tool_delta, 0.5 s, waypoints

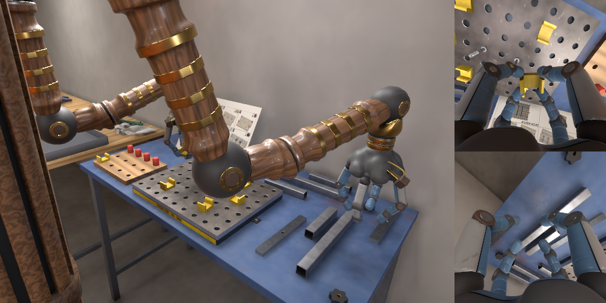R 364 449 665, 0 100 0, -74 0 67, 59, tips 0 -40 179, 39 0 179, 0 40 179, -40 0 179. L -147 446 1039, 0 100 1, -92 0 -40, 45, tips 0 32 179, 31 1 178, -1 -32 178, -32 -1 178. Base. Camera 1454, 0 39 92, 100 -1 0

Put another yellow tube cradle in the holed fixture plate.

R500500500500500500501t500500500i500500500m500500500r500500500 L575453549500500532485t500492497i491496496m505510496r511507495 B500500500
